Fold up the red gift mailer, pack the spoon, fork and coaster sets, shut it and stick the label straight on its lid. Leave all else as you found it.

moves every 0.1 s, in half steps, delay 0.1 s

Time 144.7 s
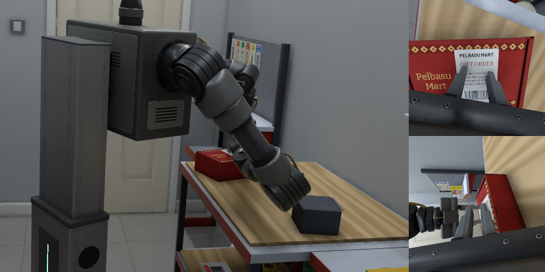C514 R555617699524524594521593471014e565609574 L542631731495599513593500536036e489538717

R554468441 L503496499
R558468441500500500512 L506486492
R558468441e546442433 L518486475
R553466443 L526498464
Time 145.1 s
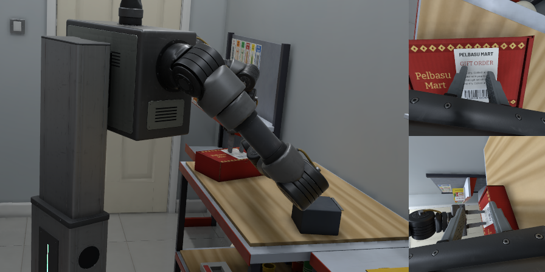C514 R565611687524524594521593471050e573602561 L542630730495599513593500536036e490538716

R533478462 L521512470
L509520486
L500518500
L498508504
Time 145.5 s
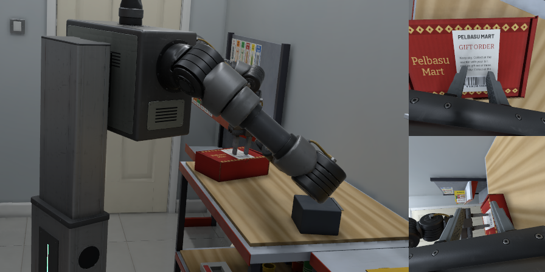C514 R572606678524524594521593471050e578594552 L546631724495599513593500536036e493540711

L502496501
R502502501 L507486494
L520486476
L527498462
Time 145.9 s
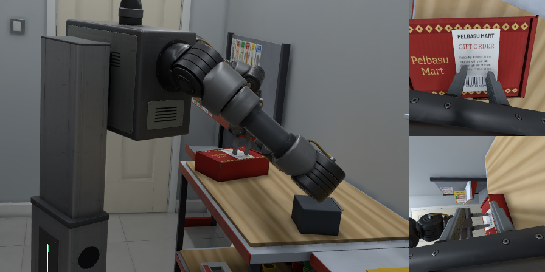C514 R572606679524524594521593471050e578594552 L547630724495599513593500536036e494539710

L519514469
L509522486
hold
L499510502
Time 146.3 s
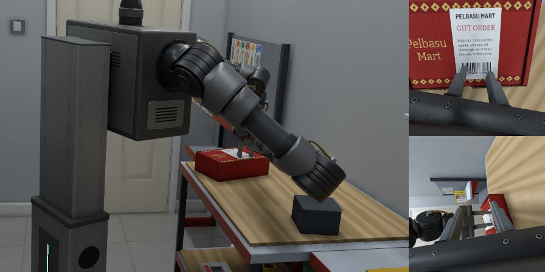C514 R572606679524524594521593471050e578594552 L550631719495599513593500536036e497541704

hold
hold
hold
hold
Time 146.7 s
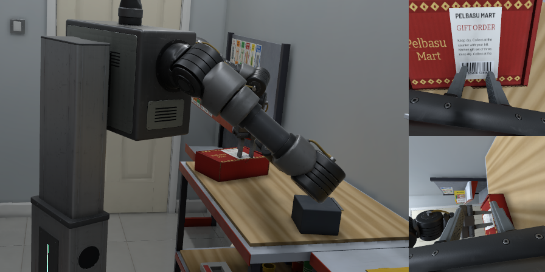C514 R572606679524524594521593471050e578594552 L550631719494599513593500536036e497541704

hold
R504502502
hold
hold
hold
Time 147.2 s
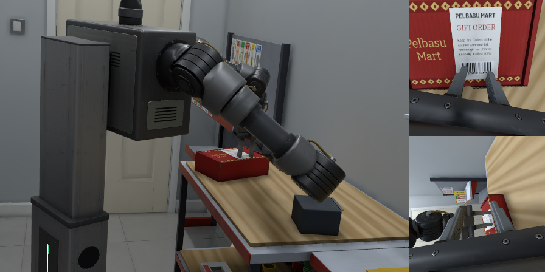C514 R572606679524524594521593471050e578594552 L550631719494599513593500536036e497541704

L501490503
L496468505500500500505e494466517
L472438527e469438552
L441420545500500500510e440420587
L409428559e416414604
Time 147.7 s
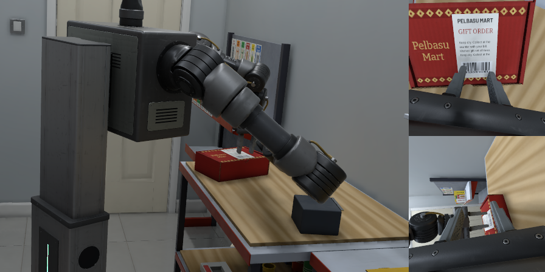C514 R573607679524524594520593471050e579594552 L549626720494599513593501536041e495536708

L388452560498500499505e400430606
L380468559e395448597
L378472558500500500504
L379474556
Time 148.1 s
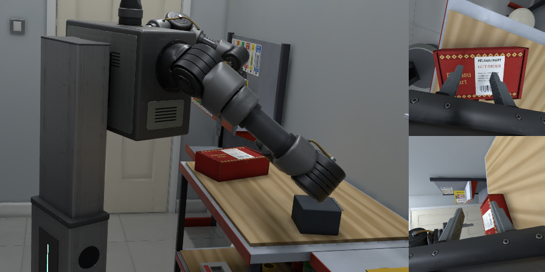C514 R572606679524524594521593471050e579594552 L528614732495599513593500536051e476521729

L377472555499500502505
L376472557
L384476554e388476545
L424486535
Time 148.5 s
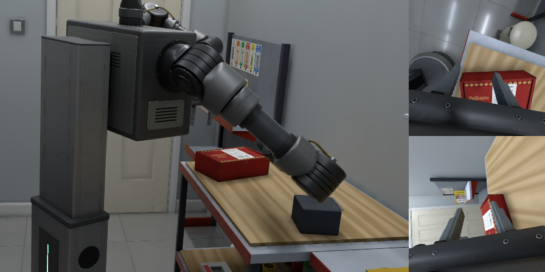C514 R573606679524524594521593471050e579594552 L504609743495599513593500536060e453515743

R500500500
hold
L505500498
hold
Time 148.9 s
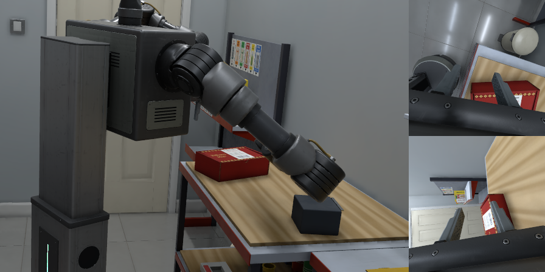C514 R572606679524524594521593471050e579594552 L494607748495599513593500536060e443513746

L497500501
hold
L497500501
hold
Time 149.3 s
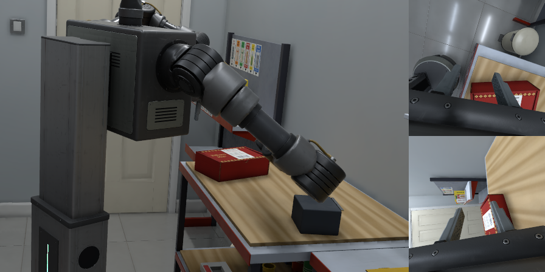C514 R572606679524524594521593471050e579594552 L494607748495599513593500536060e444513746

hold
L497498501
L497498501
hold
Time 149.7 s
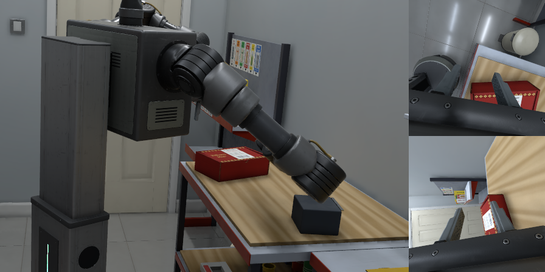C514 R573606679524524594521593471050e579594552 L494607748495599513593501536060e443513746

hold
hold
hold
hold
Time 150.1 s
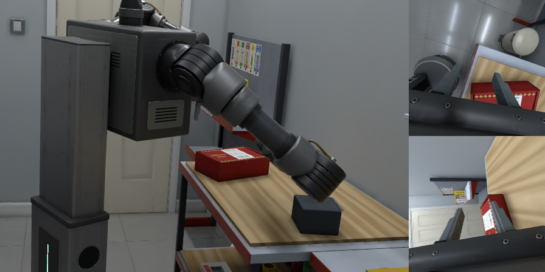C514 R573606679524524594521593471050e579594552 L494607748495599513593500536060e443513746

hold
hold
hold
hold
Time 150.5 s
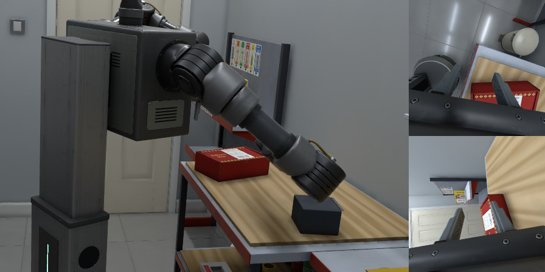C514 R572606679524524594521593471050e579594552 L494607748495599513593500536060e443513746

hold
hold
hold
hold
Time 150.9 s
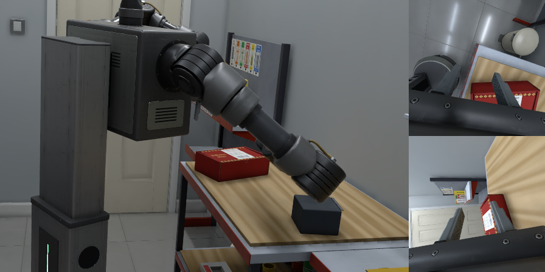C514 R573606679524524594521593471050e579594552 L494607748495599513593500536060e443513746

done
